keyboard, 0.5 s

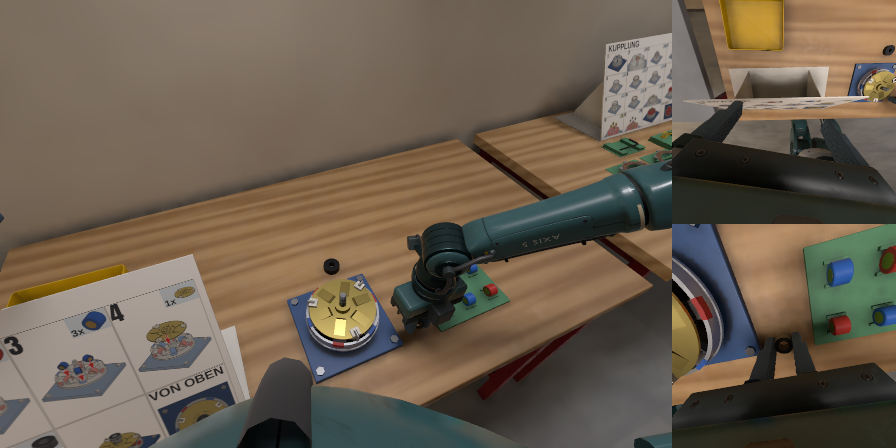R 151 541 278, 0 100 -1, 92 0 39, 23. L -361 186 183, 1 100 0, 99 -1 15, 110. Base. Head -8 45. Camera 568, 0 71 70, 100 0 0

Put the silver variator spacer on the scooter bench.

R> f12 x23
